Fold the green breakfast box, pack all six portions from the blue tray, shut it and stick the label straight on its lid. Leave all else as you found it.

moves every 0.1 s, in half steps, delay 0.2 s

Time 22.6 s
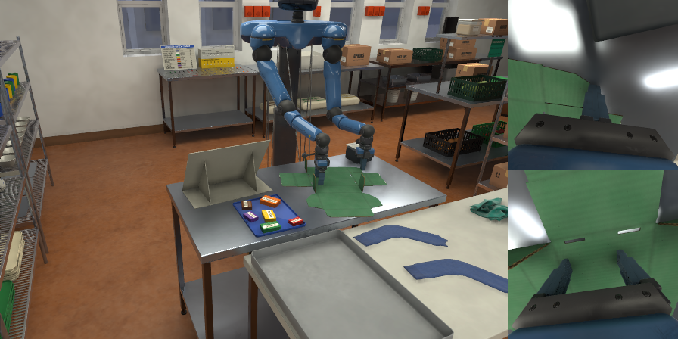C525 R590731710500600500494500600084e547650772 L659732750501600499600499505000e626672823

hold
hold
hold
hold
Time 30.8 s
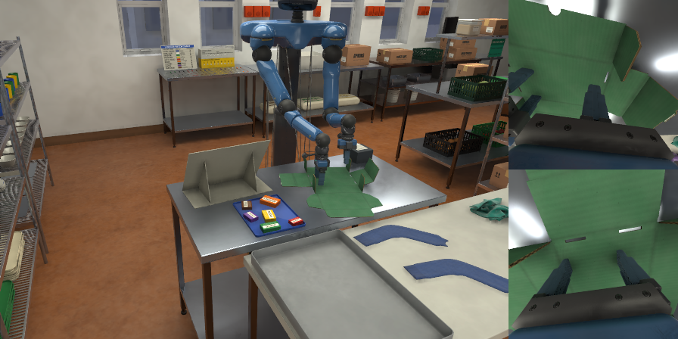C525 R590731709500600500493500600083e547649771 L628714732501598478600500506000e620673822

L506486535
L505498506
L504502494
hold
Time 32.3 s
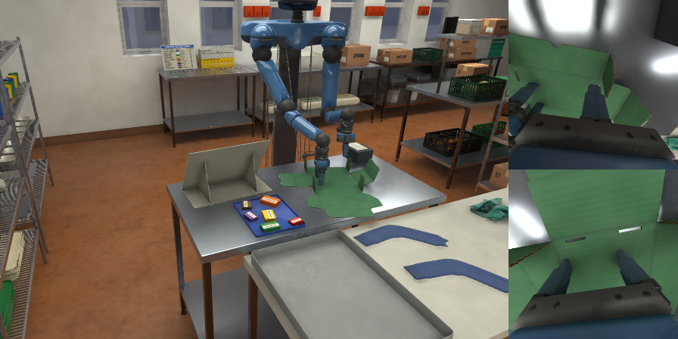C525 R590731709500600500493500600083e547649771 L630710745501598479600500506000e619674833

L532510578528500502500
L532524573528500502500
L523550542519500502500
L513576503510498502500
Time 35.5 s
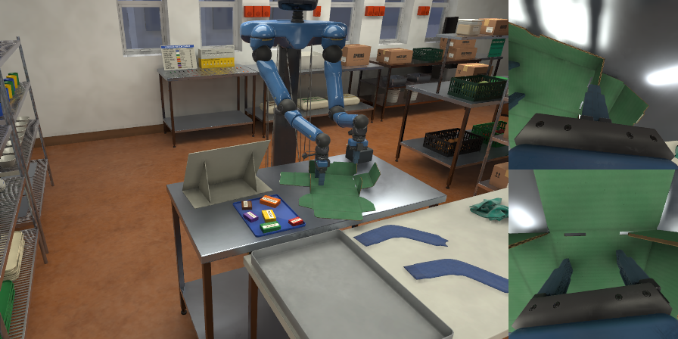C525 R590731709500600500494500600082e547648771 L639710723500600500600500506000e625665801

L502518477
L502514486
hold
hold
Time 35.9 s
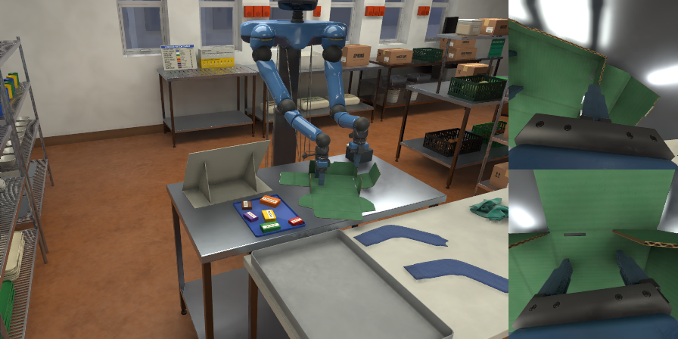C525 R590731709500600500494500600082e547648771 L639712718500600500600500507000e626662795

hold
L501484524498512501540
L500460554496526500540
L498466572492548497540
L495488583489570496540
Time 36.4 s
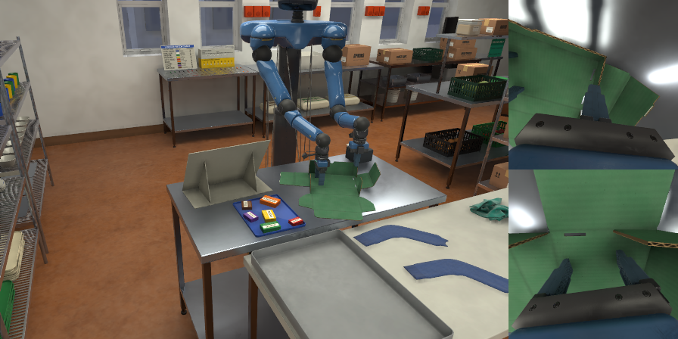C525 R590731709500600500494500600082e547648771 L639710720500600499600500503000e625663798

L488502573488584495540
L480510555489590492540
L472514530487592488540
L464518509488592486540
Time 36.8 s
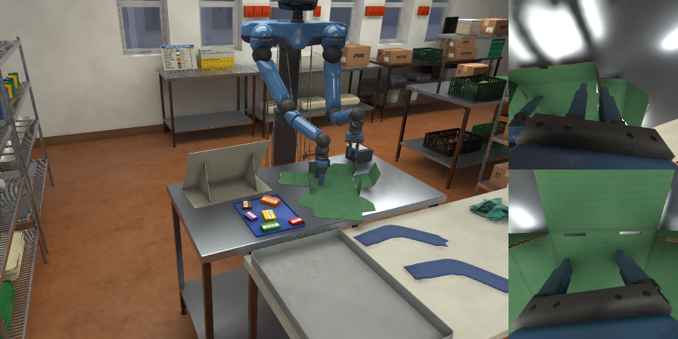C525 R590731709500600500494500600082e547648771 L637705737500600490590495456032e622671816

L462520499488590486533
L462524495488588486500
L459540494488580486500
L461558493490566489500
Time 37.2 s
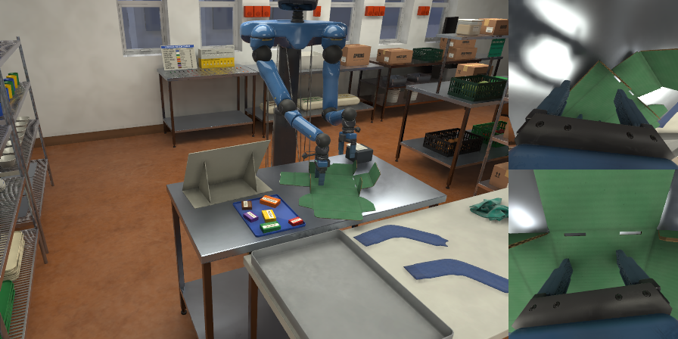C525 R590731709500600500494500600082e547648771 L630708742500598480539482410090e619674828

L473578491495538494500
L487588488499512498500
L495558478
L499518467
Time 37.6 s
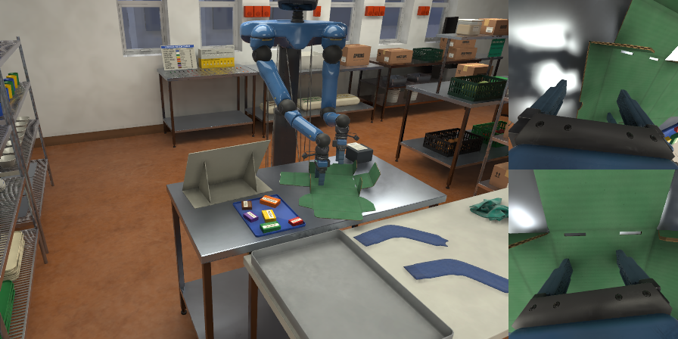C525 R590731709500600500494500600082e547648771 L622720741498597474491474404094e618675834

L500490469
L501476475
L499468476
L499468471
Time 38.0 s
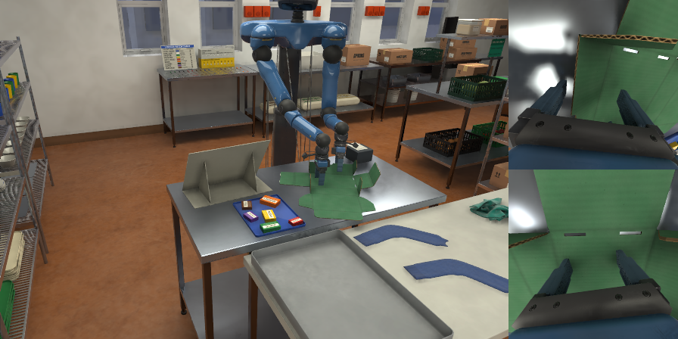C525 R590731709500600500494500600082e547648771 L621726736498597474491474404094e618674830

L498470465
L498472461
L497478454
L497484454
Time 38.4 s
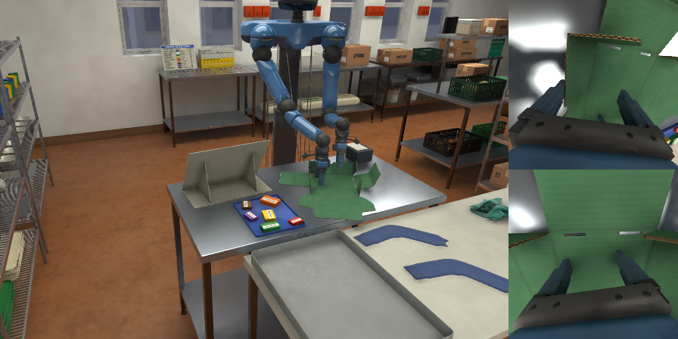C525 R590731709500600500494500600082e547648771 L620719731498597474491474404094e618673824

L497498459
L499512467
L499524476
L500536482500500500500
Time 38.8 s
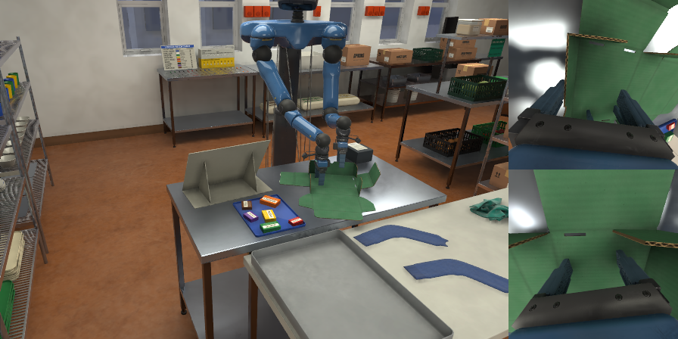C525 R590731709500600500494500600082e547648771 L619715723498597475491475404094e618671816

L502544486506500499500
L502548490517500498500
L502548490521500498500
L501548493523500497500
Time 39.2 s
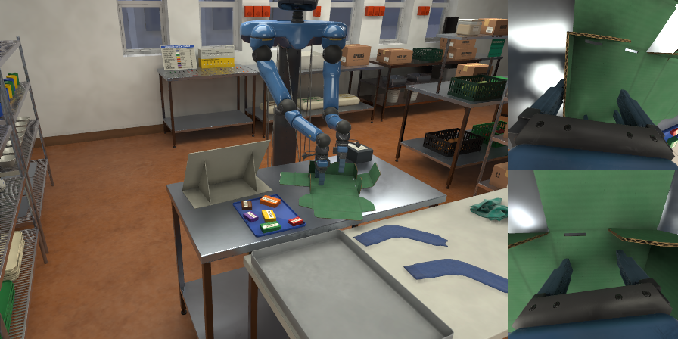C525 R590731709500600500494500600082e547648771 L619721720498598478490478403094e618670812

L502542495521500498500
L502540495517500498500
L502534495515500499500
L501530497511500499500
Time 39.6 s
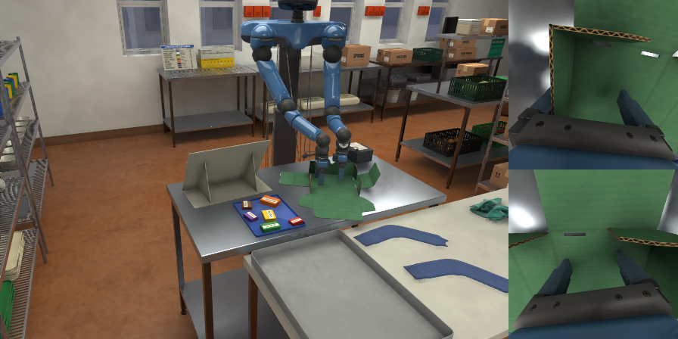C525 R590731709500600500494500600082e547648771 L619730720500600495490495401094e618665802

L501532497
L501532497509500500500
hold
hold
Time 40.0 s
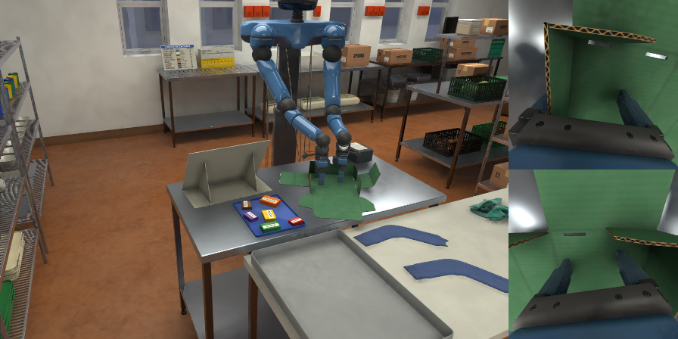C525 R590731709500600500494500600082e548647770 L619731720500600499490499400093e618663798

R490494489501516502500
R483466471498530501500
R486460433485524501500 L502532499
R485480411477512503500
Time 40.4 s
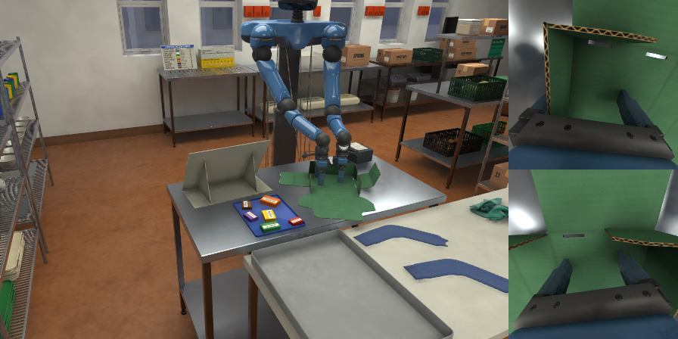C525 R589731710500600501498499600084e547648771 L619731720500600499490499401093e618664798

R484492401472504503500
R481500404472500503500
R460506430479500502500
R443512462487500502500
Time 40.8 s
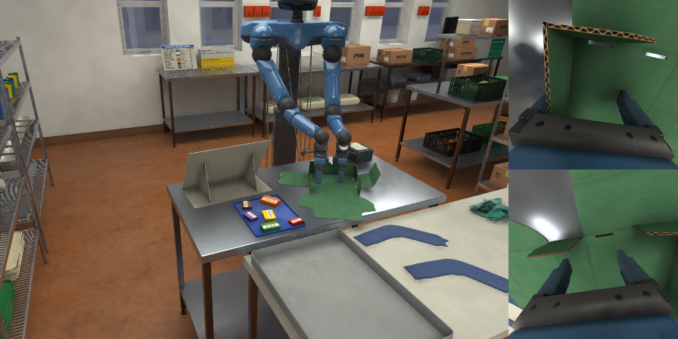C525 R585724693498599485510515598084e546645766 L619731719500600498490498401093e618664798

R453514486
R479510499
R498506505
R505502513
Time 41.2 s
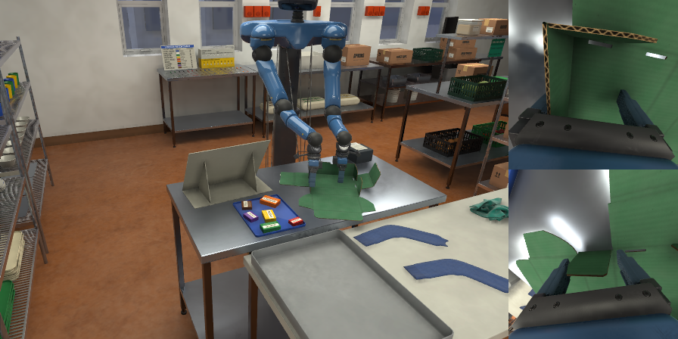C525 R575725685497597474510526596084e541648767 L619731719500600498490498401093e618664798

R506496521
R505492527504500500500
R505490531513500500500
R505488533520500499500
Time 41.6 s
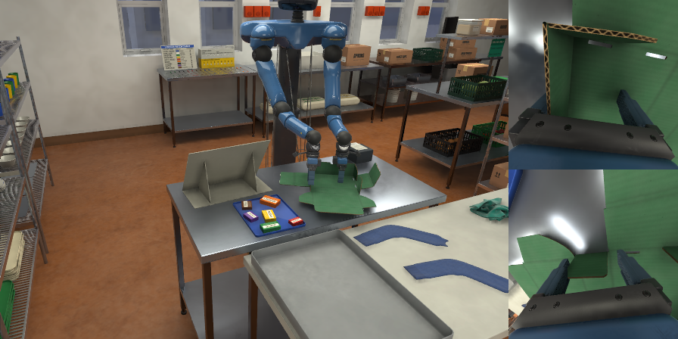C525 R575722688497596473510527596085e539653772 L619732719500600498490498401093e618664798

R509488536522500500500
R508488538526500498500
R508488543528500497500
R505492542529500499500
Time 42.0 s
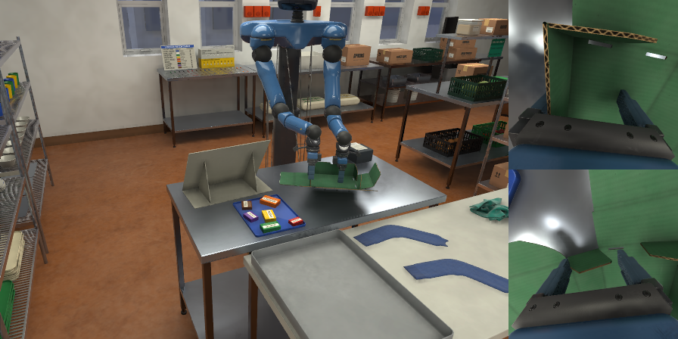C525 R575717694498598481510519598086e539655774 L619732719500600498490498401093e618664798

R505500527521500498500
hold
hold
hold
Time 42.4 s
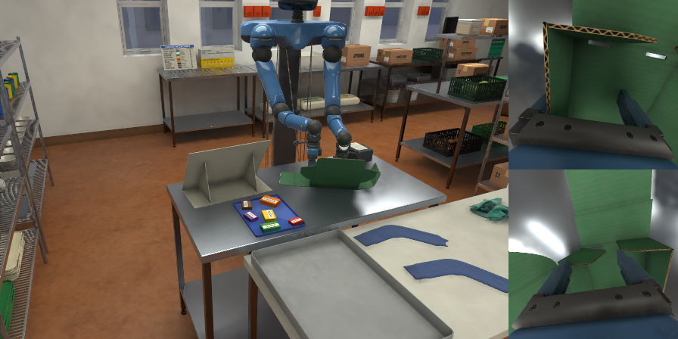C525 R576712702500600495511505599085e539654774 L619732719500600498490498401093e618664798

R505512513507500501488
R506512526510500502500
R506514530509500500500
R506516530
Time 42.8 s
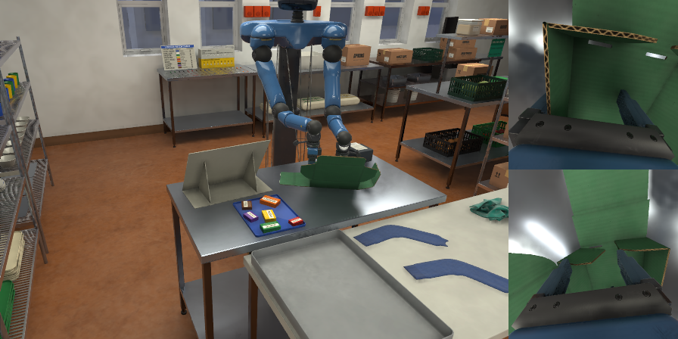C525 R576712703500600496511504599085e538655774 L619732719500600498490498401093e618664798

R505520529
R506520526
R506516521
R505514515
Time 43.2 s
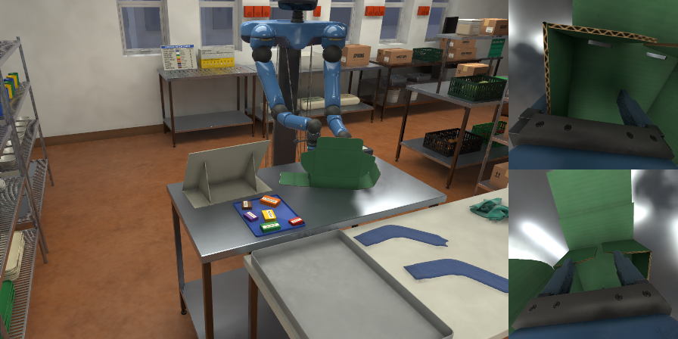C525 R577713711500600498511502599073e537658779 L619732719500600498490498401093e618664798

R504516509
R504518504 L501524502
R504520503 L501492502
L502452504
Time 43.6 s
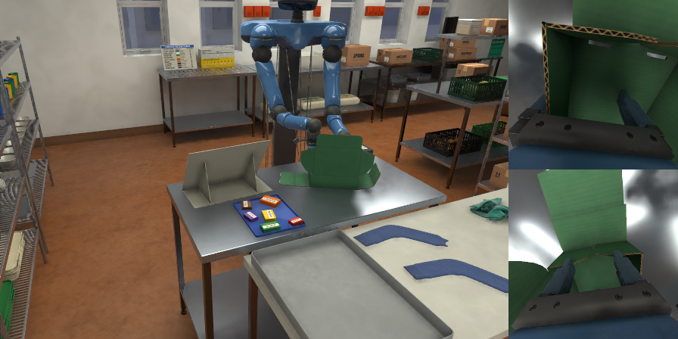C525 R578714714500600498511502599071e537660782 L619732719500600498490498401094e618664799

L502412504
R497520504 L500402509
L500438509
hold
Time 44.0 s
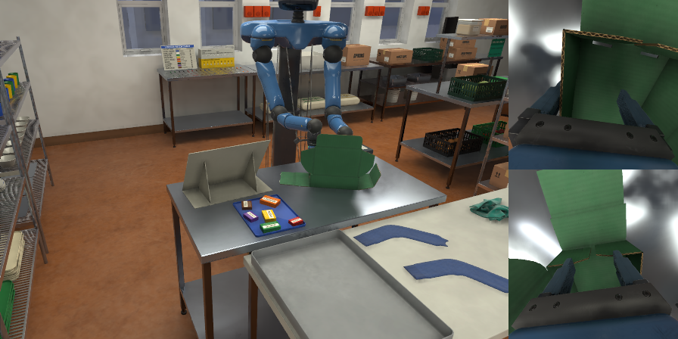C525 R579713714500600499511501599071e537660782 L619721720500600502490502401094e618664799

hold
L501502497
hold
hold
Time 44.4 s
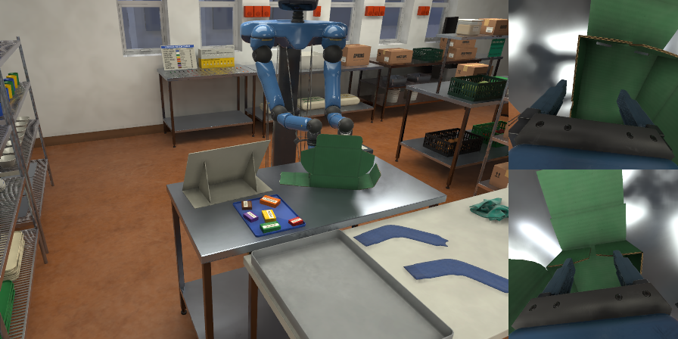C525 R578713714500600499511501599072e537660782 L619713721500600503490503401094e618664798

L498500501
hold
L498500501
hold
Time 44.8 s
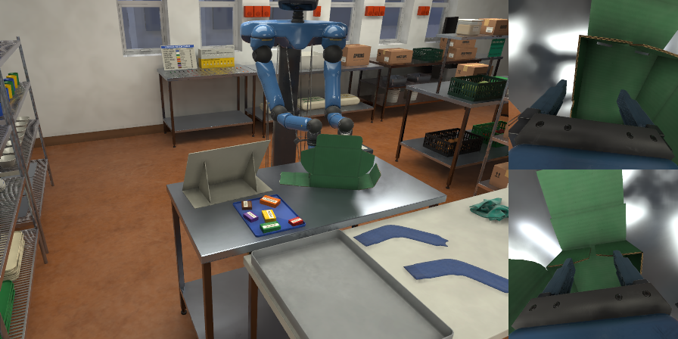C525 R578713714500600499511501599072e537660782 L619713721500600503490503401094e618664798

hold
R499520503 L532470493492468502460
L568442488486436503460
L589450485487426506460
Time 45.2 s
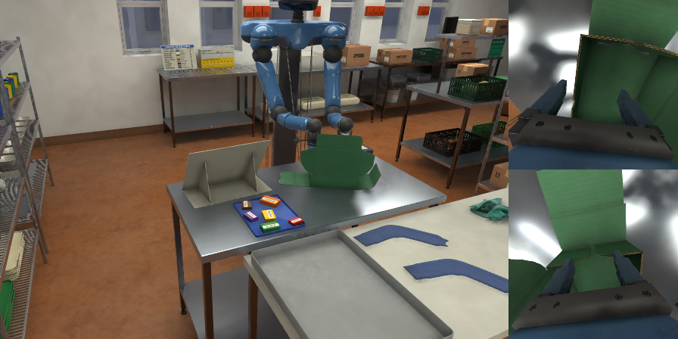C525 R578713714500600499511501599072e537660782 L620712722500600503493502400094e618664799

L597474483494426510500
L601490478497428513472
L602500476499430516500
L600504476500430518500
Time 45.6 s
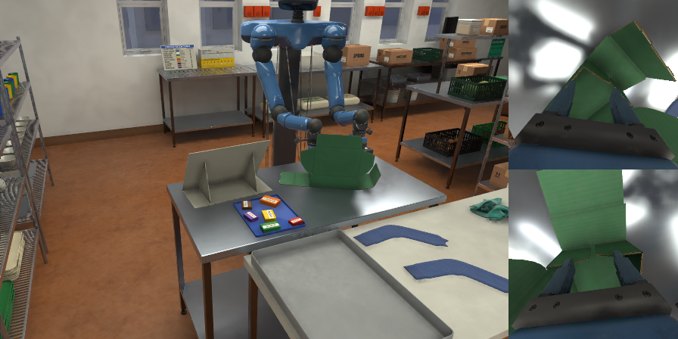C525 R578714714500600499511501599072e537660782 L640702719496600493548496412057e625664799

L602504476501430515500
L602504476501430515500
L602508476499432516500
L595522475497444517500
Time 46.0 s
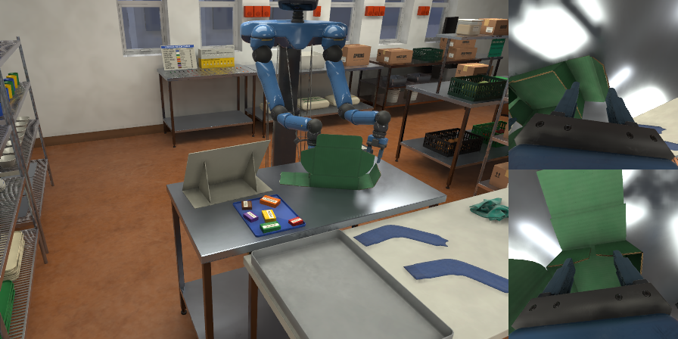C525 R578714714500600499511501599072e537660782 L662703714488599489587505450050e637658794

L579538474495462521500
L535554476496482520500
L490568476498498519500
L449558479501506520500
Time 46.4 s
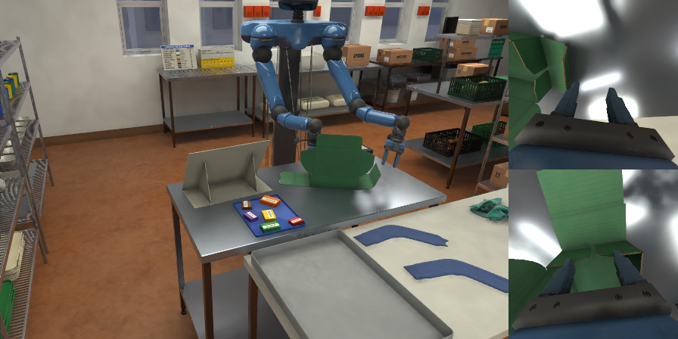C525 R578714714500600499511501599072e537660782 L681709709478596481597519485050e650650789

L416530484506506517500
L408504486512502505500
L418484492513500491500
L427476497514500488500
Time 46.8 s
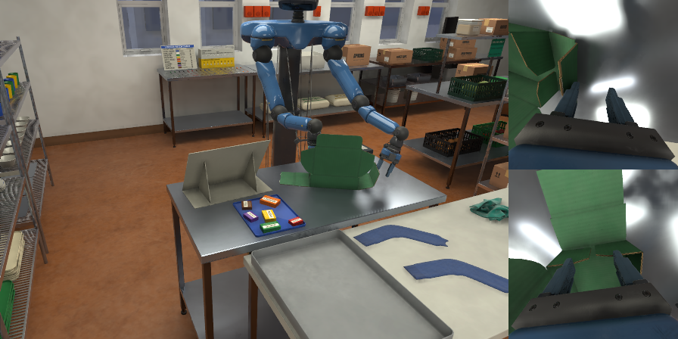C525 R579714714500600499511501599071e537660782 L668718706465592484593532484050e652643782

L430482499510500493500
L431490501504500503500
L432498503502502513500
L434508502497504521500
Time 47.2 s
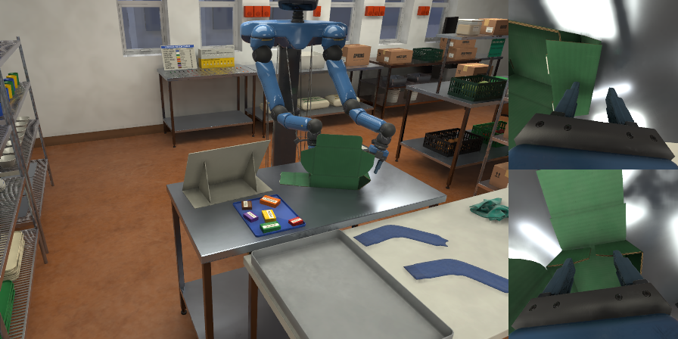C525 R579714714500600499511501599071e537660782 L652713705471595492595527487050e641649783

L437518503491504527500
L447526506484500513500
L460532509477496485500
L478540505469490462500
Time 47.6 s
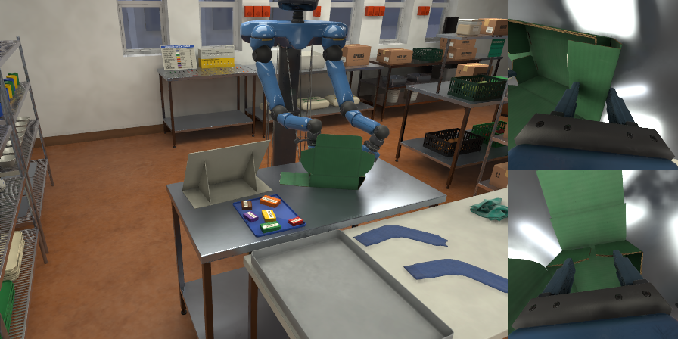C525 R579714714500600499511501599072e537660782 L639715706458590488590540483051e637653787

L497548495462482447500
L516548483461484446500
L531552473463490454500
L526538476473496469500
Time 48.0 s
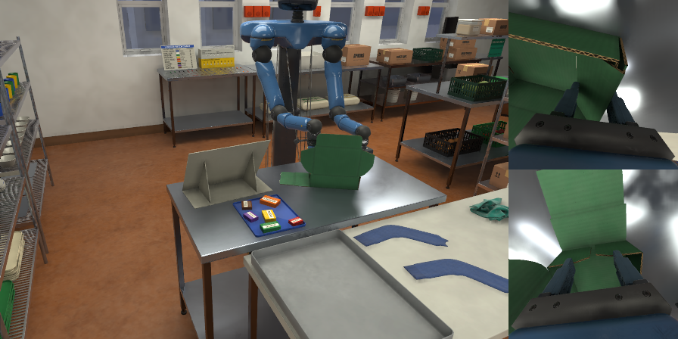C525 R578714714501600500511500599072e537660781 L635722707487592463599508487051e627666804

L514518488
hold
hold
hold
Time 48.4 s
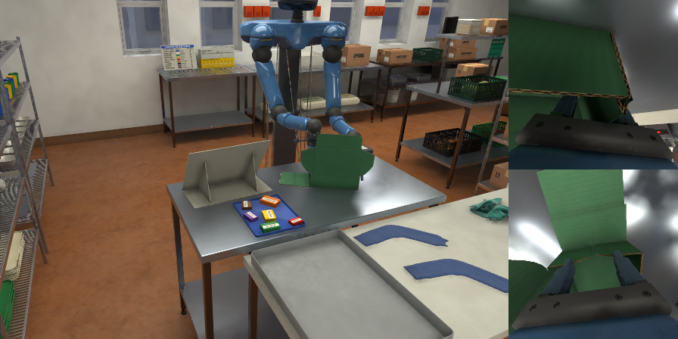C525 R578714714501600499511500599072e537660781 L638727704505586450599489489052e623669811

L506512495499500498460
L506512495499500498460
L506512495497500499460
hold
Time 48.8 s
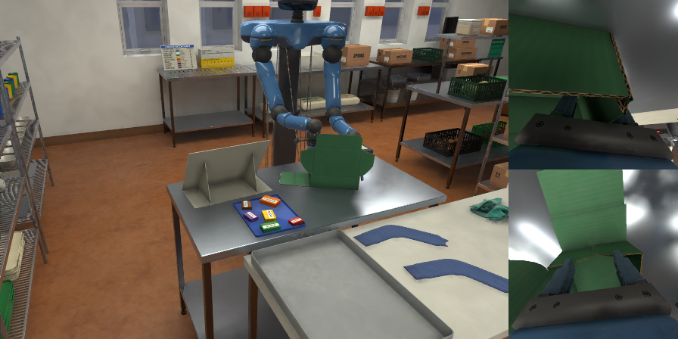C525 R578714714500600499511500599072e537660782 L638727704505587450599488489051e623669811

hold
L508510494497500499462
hold
hold
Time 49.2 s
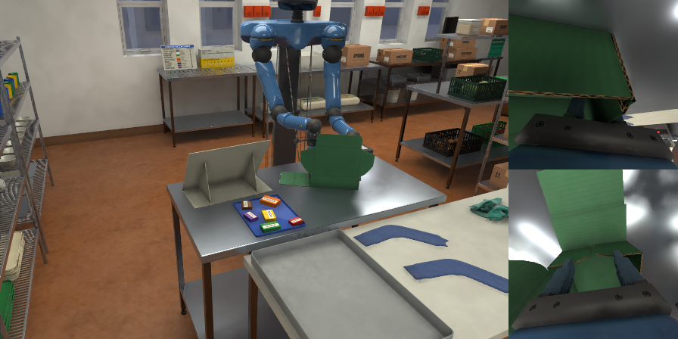C525 R578714714500600500511500599072e537660782 L638727704505587451599488490024e622669811

hold
hold
hold
hold
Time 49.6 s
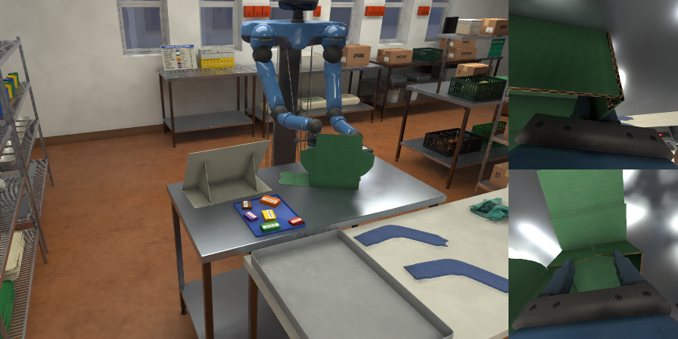C525 R579714714500600500511500599072e537660781 L639727704502587451599491489016e623669810

L504516496496498493507
L504522496
L504526496
L504532496
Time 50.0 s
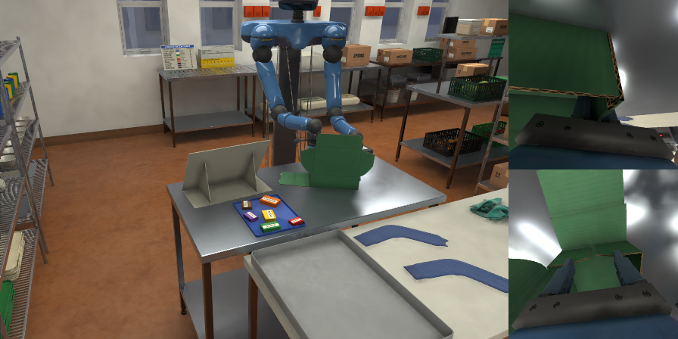C525 R578714714500600499511501599072e537660781 L639727704502587451599492489015e623669810

L504534496
L504534496497498495507
hold
L503530496497500495507
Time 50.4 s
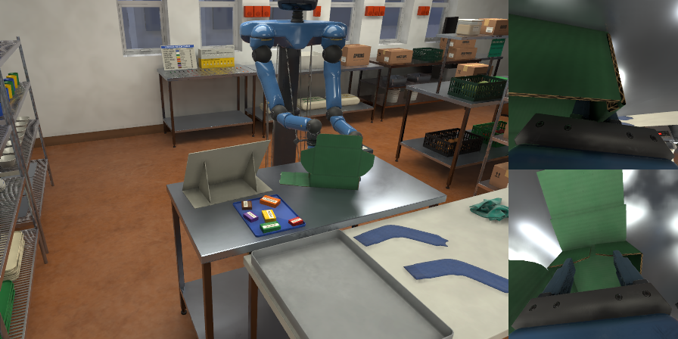C525 R578714714501600499511501599071e537660781 L639728703503587450599490489018e623669810

hold
hold
L501520497499498503514
L498508496500498509510
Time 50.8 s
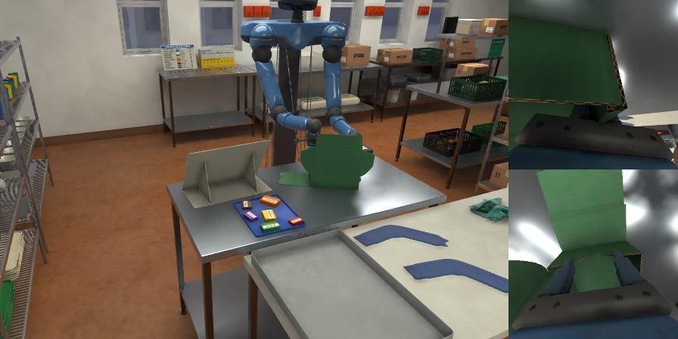C525 R578714714500600499511501599071e537660781 L639728703504587450599489489018e623669810

L497494495503500510500
L498478496506500508500
L498450501513498500500
L496428506521498492506
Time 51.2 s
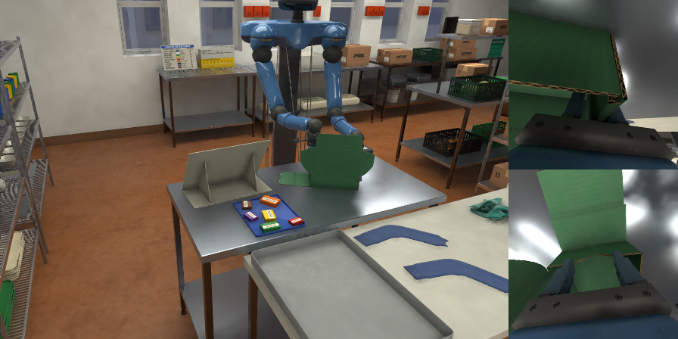C525 R578714714500600500511500599071e537660782 L638727703498588453599496489032e624669809

L494422510526498485500
L495426512528498479500
L515452508527494478500
L535482503525488478500
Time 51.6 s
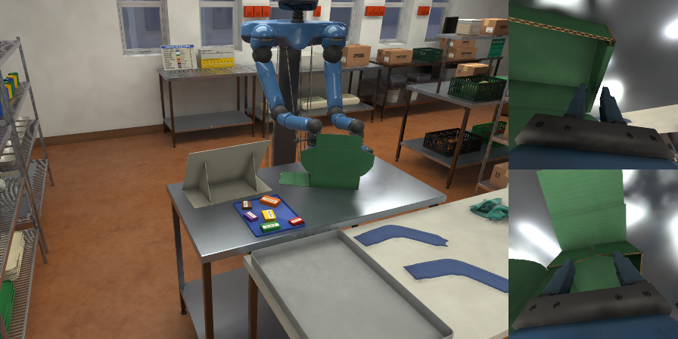C525 R578714714500600500511500599071e537660782 L637712706506594467599490490028e623667804

L530508501516492487500
L511522499
L502524499
L499520498
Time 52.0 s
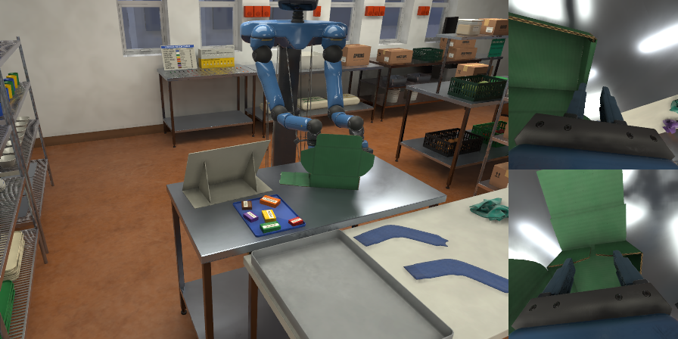C525 R578714714500600500511500599071e537660782 L642709707518596481598480493028e622662796

L499518498
L501520497
L501526497
L501530497
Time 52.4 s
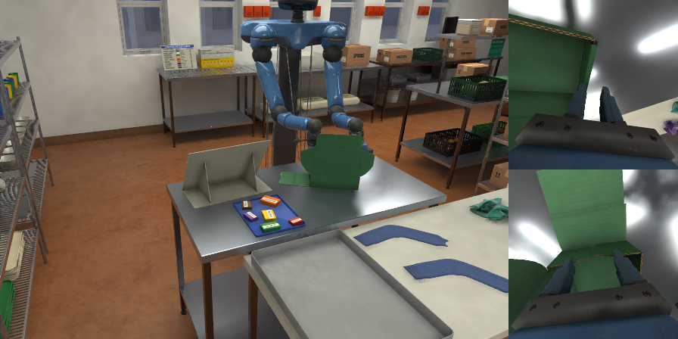C525 R578714714500600500511500599071e537660781 L642711707519596481598480493027e622663797

L503532496
L503532496
hold
L503528496
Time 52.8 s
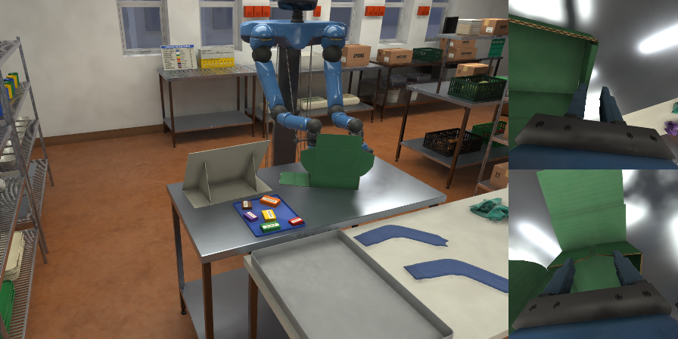C525 R578714714501600499511500599072e537660781 L642711707518596481598480493027e623662796

L503514496
L503496496
L503474496499500498500
L501460497
L499472498
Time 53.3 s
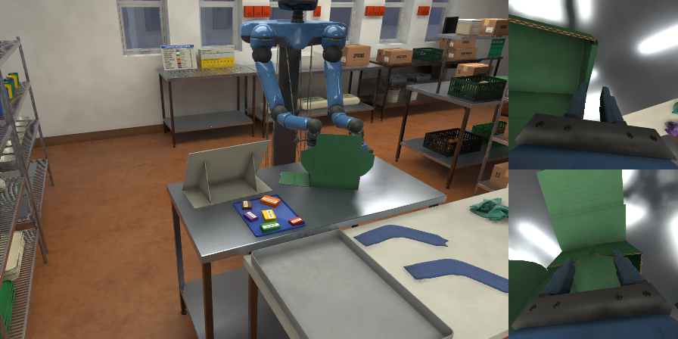C525 R578714714500600500511500599071e537660782 L642711707518597482598480493028e623662796

hold
hold
hold
hold
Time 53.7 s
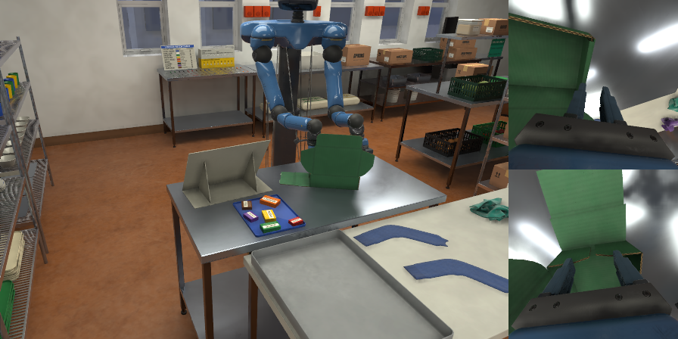C525 R578714714500600500511500599071e537660782 L642705707519596481598479493028e622662796

hold
L503502496
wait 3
R484498504501518502500 L451512500499504521500
R465478506501538502500 L409526501499508538500
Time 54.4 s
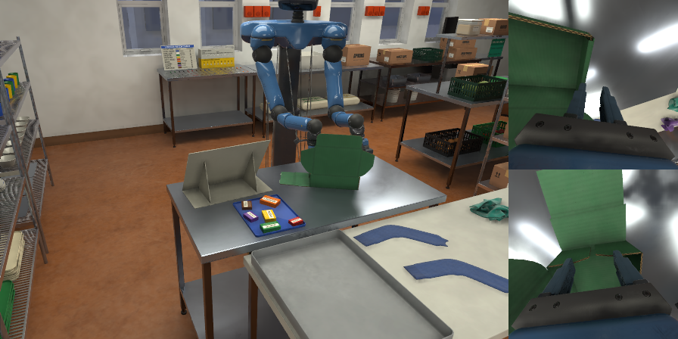C525 R578714714500600500511500599071e537660782 L642705707519596481598479493028e623662796

R451474505500554500500 L429548498502508530500
R441482507499564498500 L470570490503504514500
R436494510500570500500 L495582487503500505500
R433502509500572500500 L508580485503500501500
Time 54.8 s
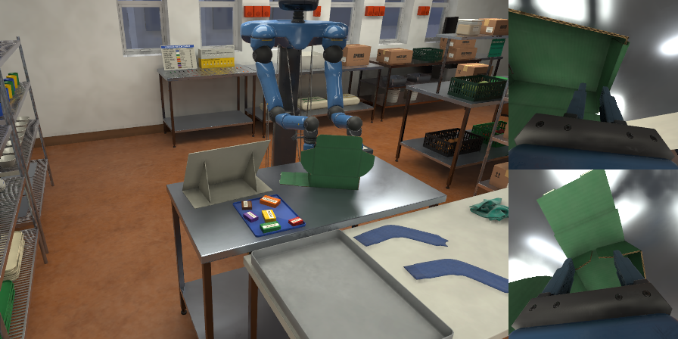C525 R572710714499600500536500593072e534662784 L630711706500598481599498489028e622663797

R432512507500574500500 L531558486
R432520507501574502500 L546532493504500498500
R435526508501574502500 L513518527519500497500
R436532510500574500500 L472510559532500497500
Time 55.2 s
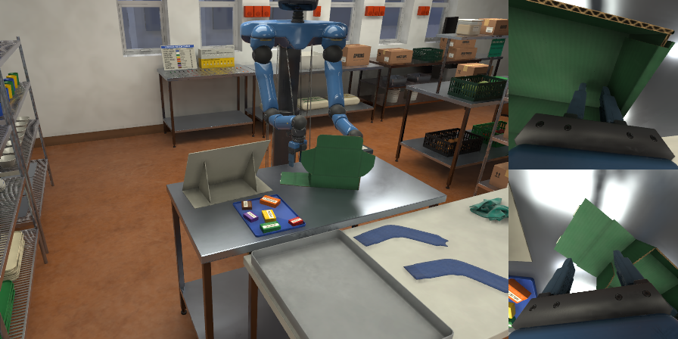C525 R557710716500600500580500560072e526666789 L632727703498599483599500488028e623660792

R432536512500576500500 L465512551525500496500
R436534510500570500500 L481518525
R462520504498542501500 L493522508
R489506501 L499522503
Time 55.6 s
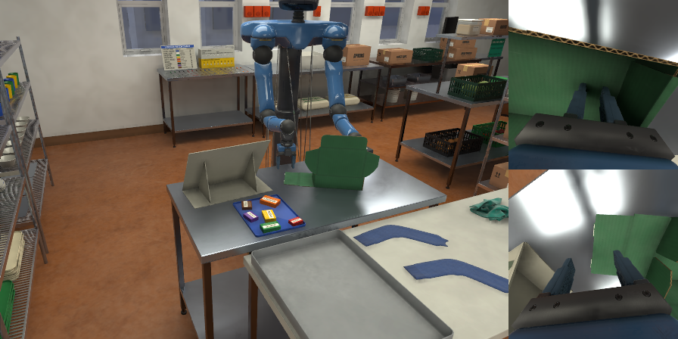C525 R542717718500600501600500507072e520669794 L630730711500600499599500488028e623658790

L500524504
hold
hold
hold
